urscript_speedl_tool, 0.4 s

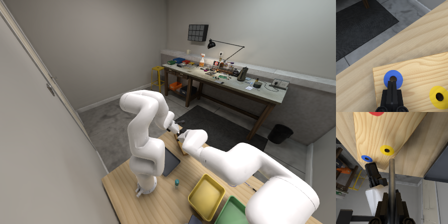R 94 669 555, -32 72 62, -76 19 -62, 11. L 102 762 672, 61 79 6, 9 0 -100, 0. Camera 821, 0 62 78, 100 0 0

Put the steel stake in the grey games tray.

speedl(in_tool([-0.010, 0.118, -0.012, -0.10, -0.06, -1.82]), a=5) # right
rq_move(255) # right
speedl(in_tool([0.000, 0.000, 0.000, 0.00, 0.00, 0.00]), a=5) # left
rq_move(254) # left
